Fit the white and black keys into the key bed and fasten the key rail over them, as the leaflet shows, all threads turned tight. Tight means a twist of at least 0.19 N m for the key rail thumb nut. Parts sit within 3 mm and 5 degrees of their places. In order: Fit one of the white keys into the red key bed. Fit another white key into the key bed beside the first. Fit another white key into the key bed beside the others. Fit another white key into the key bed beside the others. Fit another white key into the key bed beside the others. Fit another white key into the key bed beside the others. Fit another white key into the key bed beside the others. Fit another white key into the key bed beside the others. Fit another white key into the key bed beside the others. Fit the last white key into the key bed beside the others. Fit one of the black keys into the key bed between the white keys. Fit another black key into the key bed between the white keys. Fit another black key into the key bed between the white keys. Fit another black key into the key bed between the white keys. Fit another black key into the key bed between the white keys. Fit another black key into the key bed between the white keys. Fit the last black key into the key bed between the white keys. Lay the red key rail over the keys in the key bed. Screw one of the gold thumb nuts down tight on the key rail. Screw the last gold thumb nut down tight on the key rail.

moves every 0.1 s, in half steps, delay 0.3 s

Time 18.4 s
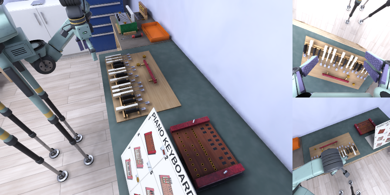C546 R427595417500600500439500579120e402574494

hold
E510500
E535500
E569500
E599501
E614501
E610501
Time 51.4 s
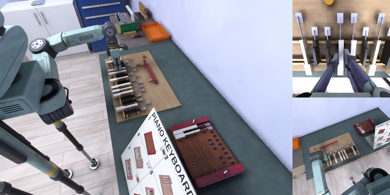C546 R447646460500600500528500404013e361596433

R507432492
R516420480
R536440454
R559470427
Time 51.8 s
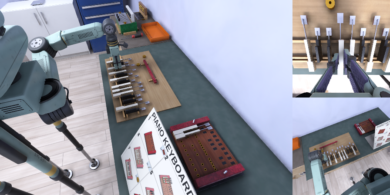C546 R447640460500600500528500404013e362594433

R571492412
R572498410
R570500410
R570500410e566498517
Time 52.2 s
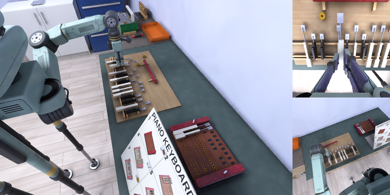C546 R456630449500600501528501404013e367587433

R572500410e575512522
R572502410e581504515
R569502412
R569500412
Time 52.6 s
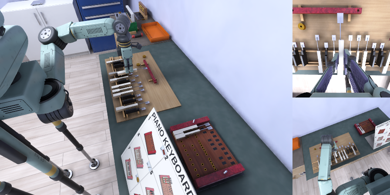C546 R471630430500600501528501404013e380583435

R569500412e592498500
R571500412e600514500
R572500410e598508491
R572498410
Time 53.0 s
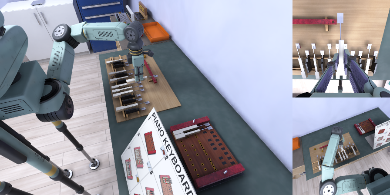C546 R485630412499600501528501404013e397582437

R567498411
R570500410e603514474
R570500410e605522470
R570502410
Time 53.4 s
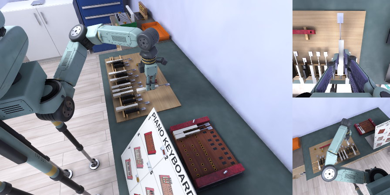C546 R500630393499600500528501404013e418582434

R568500409
R565500411
R567500407
R563500406
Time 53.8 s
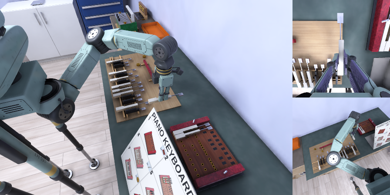C546 R514630375499600500528501404013e439583427

R561500405
R561500405
R558500408
R552502413
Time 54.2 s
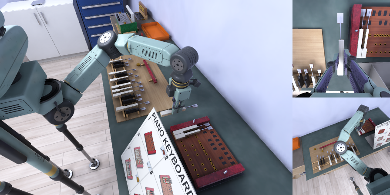C546 R528630355499600500528501404013e457582413

R542514433
R530524455
R517528478
R506524493
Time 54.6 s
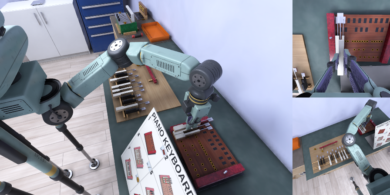C546 R539630336499600500528501404013e470583396

R501518498
R500512500
R500508500
hold
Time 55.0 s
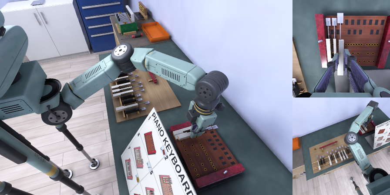C546 R542636332500600500528500404013e475585390

hold
hold
R499510502
R499520502
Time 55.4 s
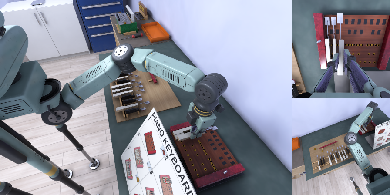C546 R542637332500600500528500404013e475586391

R499526502
R500524500
R500520500
R500516500
hold
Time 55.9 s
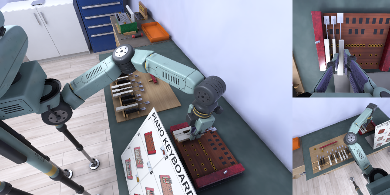C546 R542640332500600500528500404013e475588392

R500504500
hold
hold
R500500500500500500510
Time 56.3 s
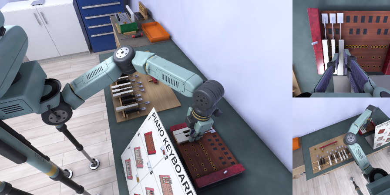C546 R542644332500600500528500404013e475589392

R500500500500500500506
hold
hold
R499498502
R499482502
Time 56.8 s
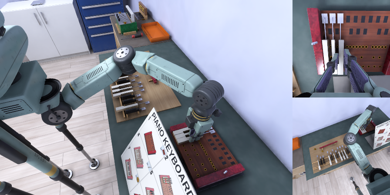C546 R542644332500600500528500404017e475589392

R496462505
R484448527
R468450553
R452468578
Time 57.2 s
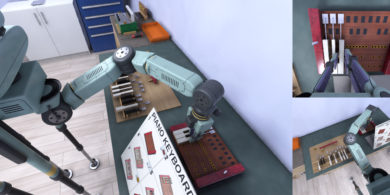C546 R542643332500600500528500404019e475589392

R444488594
R438498599e431500586
R434500598
R431502594
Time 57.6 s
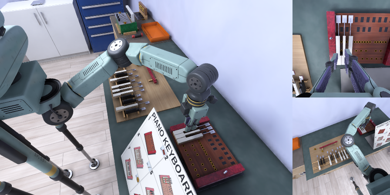C546 R536633342501600500528500404019e468583400

R428502591
R422500588
R419500585
R416500582
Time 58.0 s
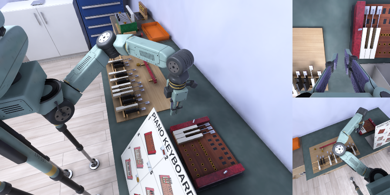C546 R523633362501600500528500404019e452583418

R415502577
R411502576
R411500576
R413500577e395526530
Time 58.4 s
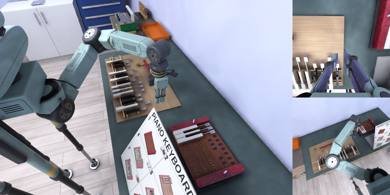C546 R506633379501600500528500404019e432584431

R413500577
R411502578
R411500578
R414500575e387510494
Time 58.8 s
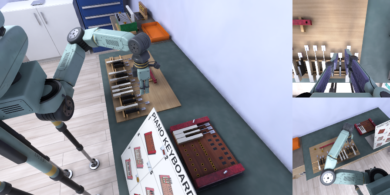C546 R488633395501600500528500404019e410587438

R417502572e389496482
R433508558e413504483
R450516542e441516489
R472520525
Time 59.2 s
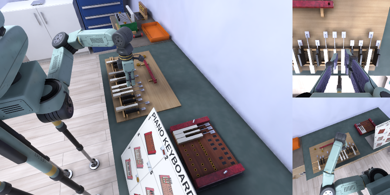C546 R470633411501600500528500404019e386593440

R486522513
R496518505
R499514502
R500508500
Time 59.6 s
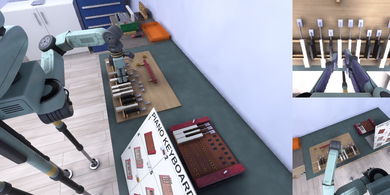C546 R459636420501600500528500404019e372595437

R500504500
hold
hold
hold
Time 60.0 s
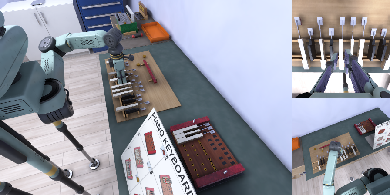C546 R458639421500600500528500404019e372596437

R500510500
R500520500
R500528500
R498528499
R498522499
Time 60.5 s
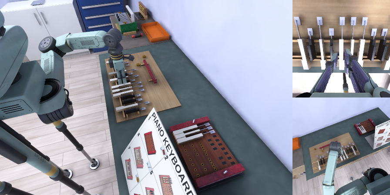C546 R459640421500600500528500404019e372597437

R500514500
R502508501
hold
R500500500
